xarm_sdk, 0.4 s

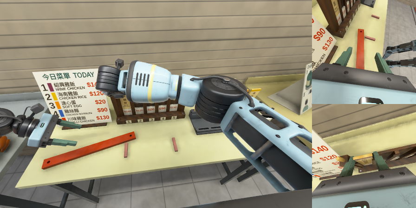R 641 96 1015, 70 0 -72, -1 -100 -1, 56. L 468 284 941, 9 -79 -61, -99 -11 0, 69. Base. Head -7 44. Camera 172 -9 1364, 71 -8 -69, -11 -99 0
right.set_servo_cartesian([641.1, 96.0, 1015.4, -179.6, -44.3, -0.6])
right.set_gripper_position(431)
left.set_servo_cartesian([467.8, 283.8, 941.3, -179.7, -52.2, -84.1])
left.set_gripper_position(529)
base.move(0.0, 0.0, 0.0)
head.move(-6.5, 44.0)

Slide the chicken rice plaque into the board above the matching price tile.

right.set_servo_cartesian([596.4, 84.1, 1044.6, -179.6, -44.3, -0.6])
left.set_servo_cartesian([467.8, 283.7, 941.4, -179.7, -52.2, -84.2])
base.move(0.0, -0.2, 0.0)
